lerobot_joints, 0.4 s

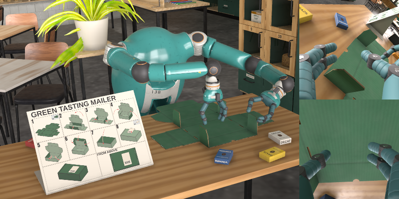R joints 113 29 -71 70 87 -92 -25, 565 28 839, 0 1 -100, 0 100 1, 66, tips 0 -42 146, 12 41 147, -12 41 147. L joints 81 55 -42 57 136 -62 43, 690 157 878, 24 -91 -34, -77 -40 50, 42, tips 0 30 145, 12 -29 147, -12 -29 146. Torso joints 373. Base. Camera 2121 -963 1608, -86 38 -34, 42 90 -5
{"right_j1.pos": 113.2, "right_j2.pos": 29.0, "right_j3.pos": -71.1, "right_j4.pos": 70.0, "right_j5.pos": 87.3, "right_j6.pos": -91.6, "right_j7.pos": -25.1, "right_grip.pos": 52, "right_thumb_x.pos": 0.0, "right_thumb_y.pos": -42.2, "right_thumb_z.pos": 145.5, "right_index_x.pos": 11.5, "right_index_y.pos": 41.1, "right_index_z.pos": 146.8, "right_middle_x.pos": -11.5, "right_middle_y.pos": 40.7, "right_middle_z.pos": 146.6, "left_j1.pos": 81.0, "left_j2.pos": 55.1, "left_j3.pos": -42.0, "left_j4.pos": 57.3, "left_j5.pos": 136.4, "left_j6.pos": -62.2, "left_j7.pos": 43.1, "left_grip.pos": 34, "left_thumb_x.pos": 0.0, "left_thumb_y.pos": 30.3, "left_thumb_z.pos": 145.0, "left_index_x.pos": 11.5, "left_index_y.pos": -29.4, "left_index_z.pos": 146.9, "left_middle_x.pos": -11.5, "left_middle_y.pos": -29.2, "left_middle_z.pos": 146.1, "t1.pos": 373.0, "forward.pos": 0.0, "left.pos": 0.0, "turn_left.pos": 0.0}

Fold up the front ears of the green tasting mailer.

{"right_j1.pos": 113.2, "right_j2.pos": 29.0, "right_j3.pos": -71.1, "right_j4.pos": 70.0, "right_j5.pos": 87.3, "right_j6.pos": -91.6, "right_j7.pos": -25.1, "right_grip.pos": 52, "right_thumb_x.pos": 0.0, "right_thumb_y.pos": -41.9, "right_thumb_z.pos": 145.5, "right_index_x.pos": 11.5, "right_index_y.pos": 41.3, "right_index_z.pos": 146.8, "right_middle_x.pos": -11.5, "right_middle_y.pos": 40.6, "right_middle_z.pos": 146.5, "left_j1.pos": 80.9, "left_j2.pos": 54.7, "left_j3.pos": -41.8, "left_j4.pos": 56.8, "left_j5.pos": 136.5, "left_j6.pos": -62.3, "left_j7.pos": 42.9, "left_grip.pos": 34, "left_thumb_x.pos": 0.0, "left_thumb_y.pos": 30.6, "left_thumb_z.pos": 145.1, "left_index_x.pos": 11.5, "left_index_y.pos": -29.5, "left_index_z.pos": 146.1, "left_middle_x.pos": -11.5, "left_middle_y.pos": -29.5, "left_middle_z.pos": 146.2, "t1.pos": 373.1, "forward.pos": 0.0, "left.pos": 0.1, "turn_left.pos": 0.0}
